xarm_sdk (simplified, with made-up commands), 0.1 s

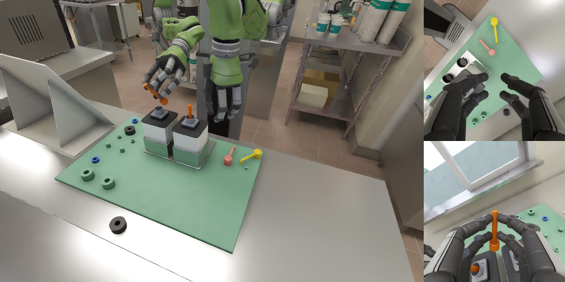R 490 -78 1077, 91 -10 -39, -27 -88 -39, 4, tips 19 -9 146, 18 12 147, -18 10 147, -18 -11 147. L 511 113 1053, 0 0 -100, 79 61 0, 21, tips 18 18 147, 18 -18 146, -18 -18 147, -18 18 147. Base. Camera 978 199 1353, -75 -17 -64, -25 97 4
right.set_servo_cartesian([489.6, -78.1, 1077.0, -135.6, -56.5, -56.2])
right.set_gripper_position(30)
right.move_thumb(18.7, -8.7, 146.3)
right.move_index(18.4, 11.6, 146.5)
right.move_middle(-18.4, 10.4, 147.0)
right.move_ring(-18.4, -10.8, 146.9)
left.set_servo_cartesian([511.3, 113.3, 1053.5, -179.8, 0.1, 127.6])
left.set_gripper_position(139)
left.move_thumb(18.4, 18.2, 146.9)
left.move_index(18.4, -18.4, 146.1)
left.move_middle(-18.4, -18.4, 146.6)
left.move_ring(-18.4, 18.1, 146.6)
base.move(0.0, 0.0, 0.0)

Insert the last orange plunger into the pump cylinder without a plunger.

right.set_servo_cartesian([475.2, -83.8, 1071.5, -142.8, -73.2, -45.2])
right.set_gripper_position(0)
right.move_thumb(18.6, -1.8, 143.3)
right.move_index(18.4, 2.0, 142.5)
right.move_middle(-18.4, -2.4, 141.7)
right.move_ring(-18.4, 1.6, 141.9)
left.set_servo_cartesian([511.0, 113.2, 1053.6, -179.9, 0.0, 127.6])
left.set_gripper_position(142)
left.move_index(18.4, -18.5, 146.0)
left.move_middle(-18.4, -18.0, 146.8)
left.move_ring(-18.4, 18.2, 147.0)
base.move(0.2, 0.1, 0.0)
